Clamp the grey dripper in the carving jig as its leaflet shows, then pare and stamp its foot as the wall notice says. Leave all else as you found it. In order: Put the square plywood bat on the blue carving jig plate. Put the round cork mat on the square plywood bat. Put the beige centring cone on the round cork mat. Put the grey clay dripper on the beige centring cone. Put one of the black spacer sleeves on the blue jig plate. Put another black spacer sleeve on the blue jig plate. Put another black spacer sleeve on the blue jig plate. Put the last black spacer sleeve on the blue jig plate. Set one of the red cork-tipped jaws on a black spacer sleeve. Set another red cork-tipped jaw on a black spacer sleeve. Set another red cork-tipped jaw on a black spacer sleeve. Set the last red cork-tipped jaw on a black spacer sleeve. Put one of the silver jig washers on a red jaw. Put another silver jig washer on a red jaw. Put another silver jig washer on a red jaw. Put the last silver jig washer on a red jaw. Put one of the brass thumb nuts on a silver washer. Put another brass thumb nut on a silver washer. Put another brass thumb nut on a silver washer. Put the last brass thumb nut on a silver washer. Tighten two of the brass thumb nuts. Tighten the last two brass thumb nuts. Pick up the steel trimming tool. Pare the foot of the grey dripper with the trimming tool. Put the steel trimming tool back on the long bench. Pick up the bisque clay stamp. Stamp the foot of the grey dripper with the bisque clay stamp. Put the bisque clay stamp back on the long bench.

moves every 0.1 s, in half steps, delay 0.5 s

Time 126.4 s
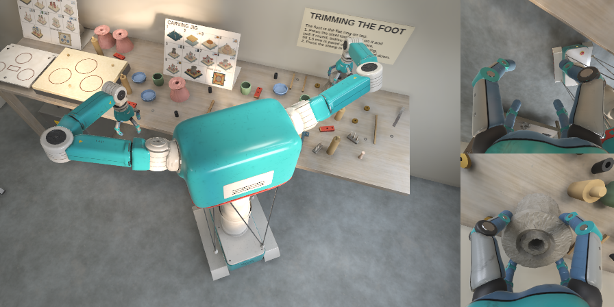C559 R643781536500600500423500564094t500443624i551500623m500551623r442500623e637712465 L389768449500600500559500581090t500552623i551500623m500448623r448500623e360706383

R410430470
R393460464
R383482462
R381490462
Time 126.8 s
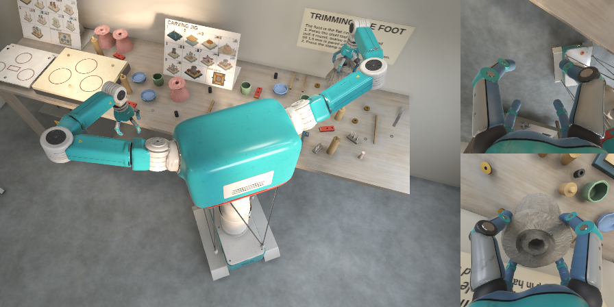C559 R641759536500600500423500564094t500443624i551500623m500551623r442500623e636707463 L389768449500600500559500581090t500552623i551500623m500448623r448500623e360706383

R381494462
R382494460
R381492462
R381490462e483518545
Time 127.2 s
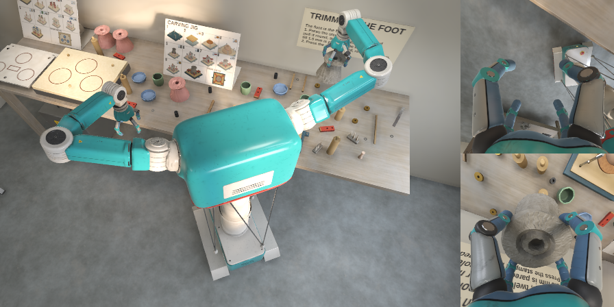C559 R622747529501600500423500564094t500443624i551500623m500551623r442500623e637701459 L389768449500600500559500581090t500552623i551500623m500448623r448500623e360706383

R381492462
R384492460
R384492460
R383490462
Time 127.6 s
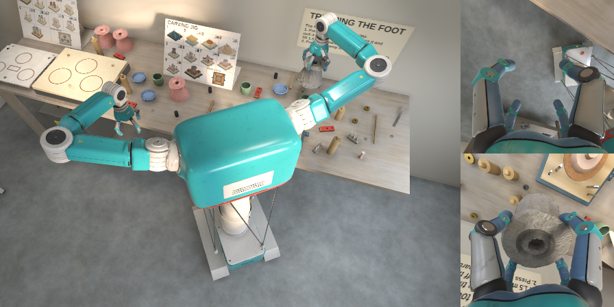C559 R593747520501600500423501564094t500443624i551500623m500551623r442500623e635702462 L389768449500600500559500581090t500552623i551500623m500448623r448500623e360706383

R383490462
R383492462502500502500e419516578
R383492462e411492568
R385490463e404482560
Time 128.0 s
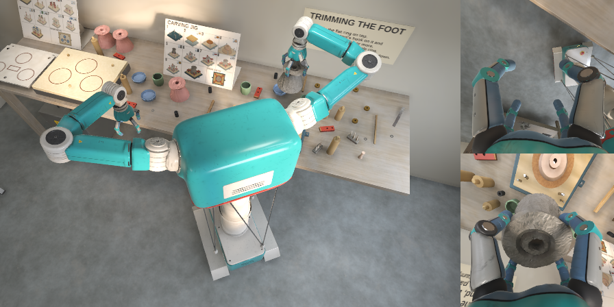C559 R571746513501600500423501564094t500443624i551500623m500551623r442500623e631706472 L389768449500600500559500581090t500552623i551500623m500448623r448500623e360706383

R389490463e401486554
R399492465
R422492474
R447492481e448490516
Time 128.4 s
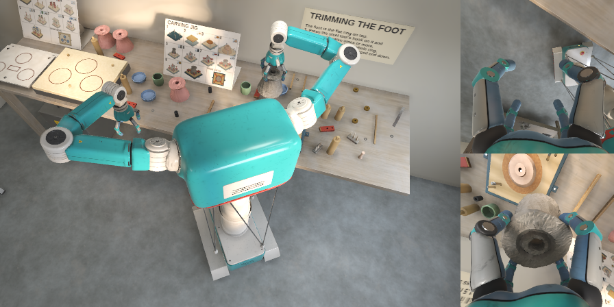C559 R546746506500600500423500564094t500443624i551500623m500551623r442500623e616711489 L389768449500600500559500581090t500552623i551500623m500448623r448500623e360706382

R474492489e474488505
Re494494501
R500494498
R500494498
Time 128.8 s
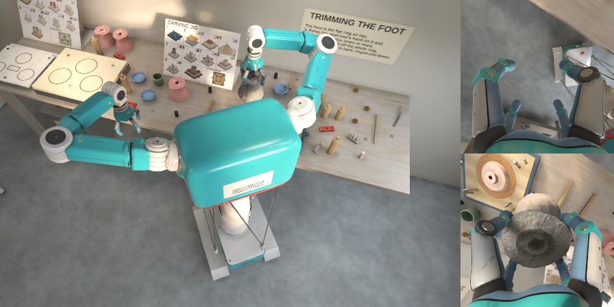C559 R522745499500600500423500564094t500443624i551500623m500551623r442500623e595709501 L389768449500600500559500581090t500552623i551500623m500448623r448500623e360706382

B500500499
B500500493
B500500481
B500500465
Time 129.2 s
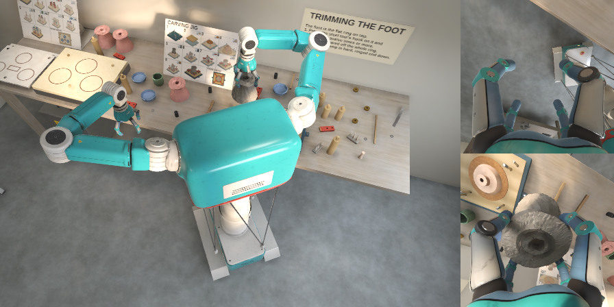C559 R517745497500600500423500564094t500443624i551500623m500551623r442500623e588707503 L389768449500600500559500581090t500552623i551500623m500448623r448500623e360706383

R505492497500502500500 L502496498 B500499451
B500498442
L502498502 B500496433
B500494427
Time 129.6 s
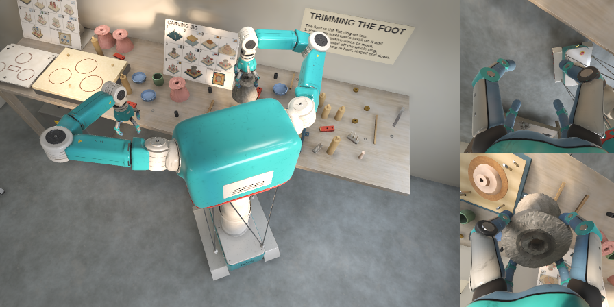C559 R518745497500600500424500565094t500443624i551500623m500551623r442500623e588707503 L389768450500600500559500580090t500552623i551500623m500448623r448500623e360706383

R500494498 L502498500 B501492426
B501490427
B500487432
R500494500 B499485439
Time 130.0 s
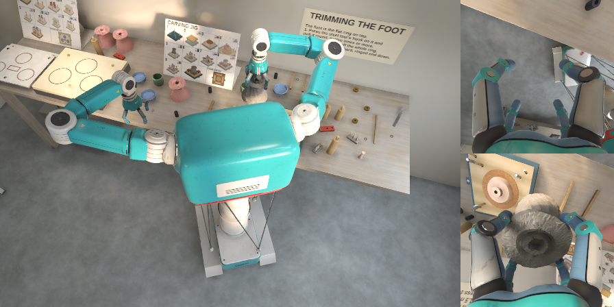C559 R534745493500600500437500577094t500443624i551500623m500551623r442500623e604707486 L399768469500600500572500569090t500552623i551500623m500448623r448500623e358706409

B498482449
B497480460
B497478469
L496498497 B496477478
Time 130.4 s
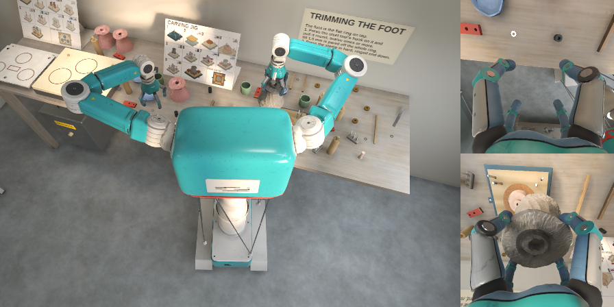C559 R553745485500600500455500590094t500443624i551500623m500551623r442500623e620707463 L416768492500600500586500551090t500552623i551500623m500448623r448500623e363706443

hold
R496492497 L497496495
hold
hold
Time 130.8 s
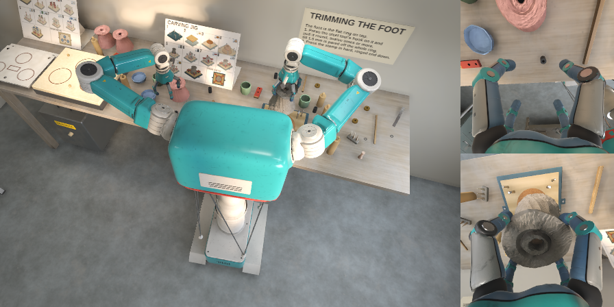C559 R562745480500600500466500594094t500443624i551500623m500551623r442500623e625708451 L427768503500600500591500540090t500552623i551500623m500448623r448500623e367706459

hold
hold
hold
hold
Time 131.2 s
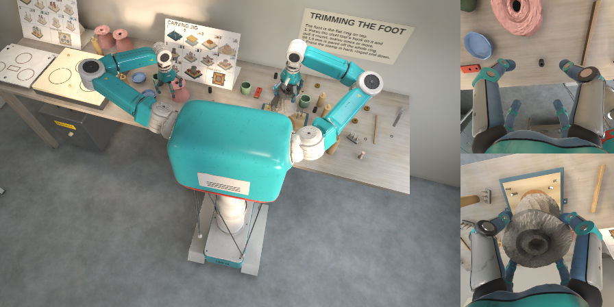C559 R563745478500600500468500595094t500443624i551500623m500551623r442500623e626707447 L428768504500600500592500539090t500552623i551500623m500448623r448500623e369706462

hold
L498498498
R500496498500496500500 L498496498 B500500500
R504508501500486500500t500510501m501480499
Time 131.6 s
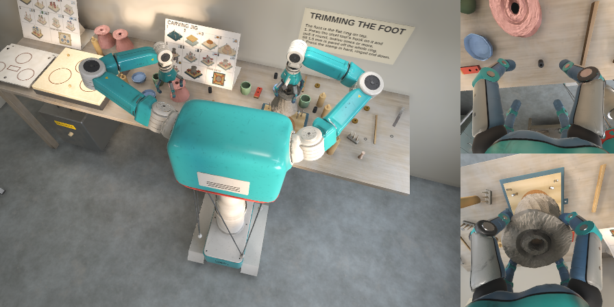C559 R563745478500600500469500595094t500443624i551500623m500551623r442500623e626707446 L429768504500600500593500538090t500552623i551500623m500448623r448500623e369706463

R509526506500478500500
R508548502500480500500
R506562499502486500500
R504570501500490500500
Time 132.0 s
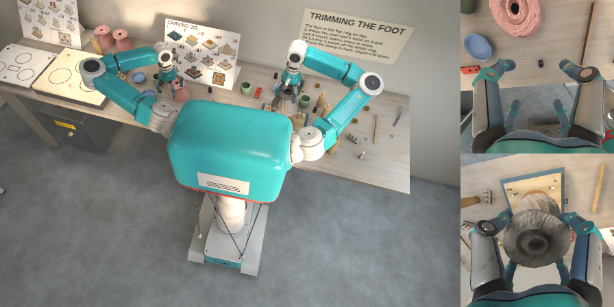C559 R563745478500600500469500595094t500443624i551500623m500551623r442500623e626707446 L429768504500600500593500538090t500552623i551500623m500448623r448500623e369706463

R502568500
R498564498 L500498498
R499558496
R498548498
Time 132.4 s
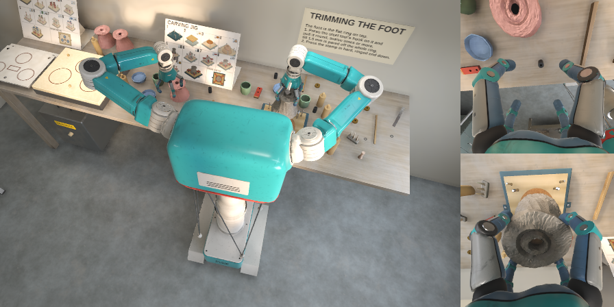C559 R565756479500600500456500590094t500443624i551500623m500551623r442500623e628714445 L429768504500600500593500538090t500552623i551500623m500448623r448500623e369706463

R498532498
R498514498
Rt500511500m501480498
Rm501480498
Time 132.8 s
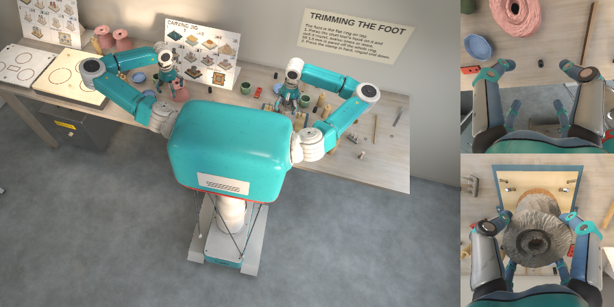C559 R565770479500600500454500589094t500443624i551500623m500551623r442500623e629721445 L429768504500600500593500538090t500552623i551500623m500448623r448500623e369706463

Rm501480498
Rm501480498
Rm501480499
Rm501480499
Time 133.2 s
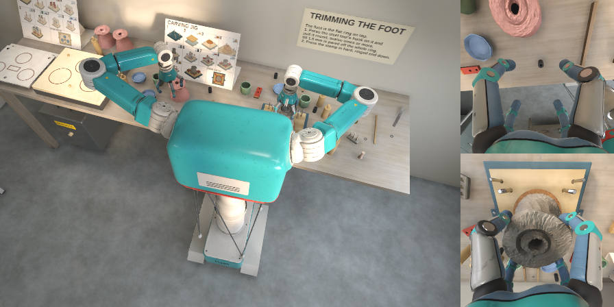C559 R565777479500600500454500589094t500443624i551500623m500551623r442500623e629726445 L429768504500600500593500538090t500552623i551500623m500448623r448500623e369706463

R498492498m501480498
Rm501480498
Rm501480498
Rm501480498
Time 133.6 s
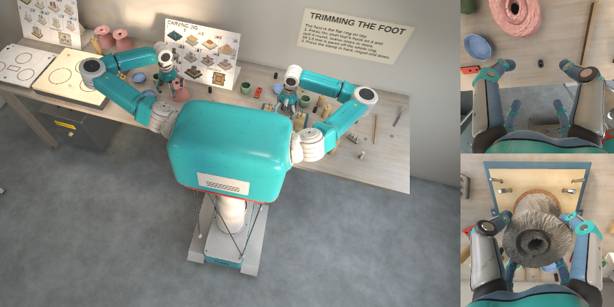C559 R565777479500600500454500589094t500443624i551500623m500550623r442500623e629726445 L429768504500600500593500538090t500552623i551500623m500448623r448500623e369706463

Rm501480498
R500500498m501480498
R500508498m501480498
R500512498m501480498
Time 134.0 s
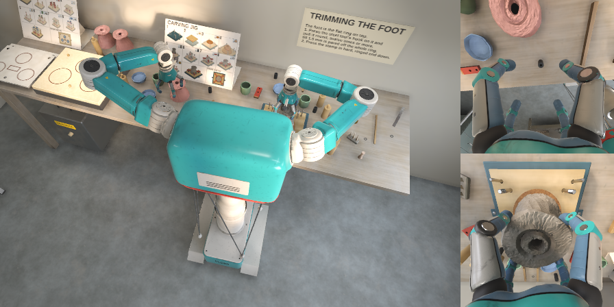C559 R565777479500600500454500589094t500443624i551500623m500550623r442500623e629726445 L429768504500600500593500538090t500552623i551500623m500448623r448500623e369706463

R500512498m502480498
R500506498m502480498
R498498498m502480498
Rm502480498
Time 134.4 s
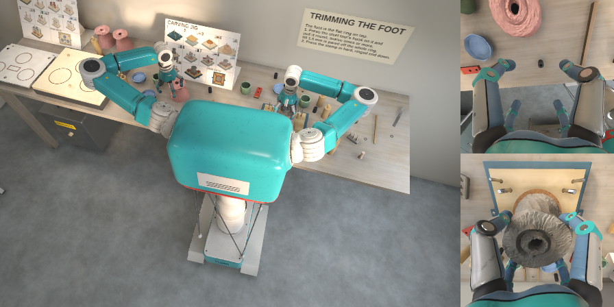C559 R565778479500600500454500589094t500443624i551500623m500550623r442500623e629727445 L429768504500600500593500538090t500552623i551500623m500448623r448500623e369706463

Rm502480498
Rm502480498
Rm502480498
Rm502480498
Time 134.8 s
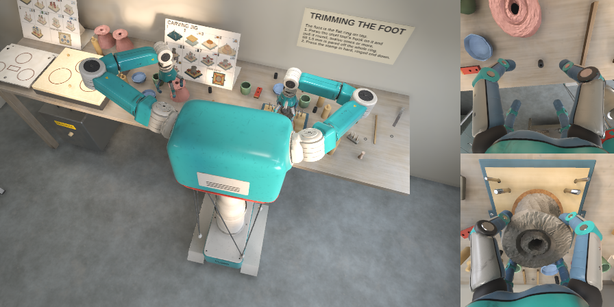C559 R565781479500600500454500589094t500443624i551500623m500550623r442500623e629728445 L429768504500600500593500538090t500552623i551500623m500448623r448500623e369706463

R500496498m502480498r525500500
Rm502480498
Rm502480498
Rm502480499
Rm502480499
R498500498t500507501i486500500m501487500r516500501
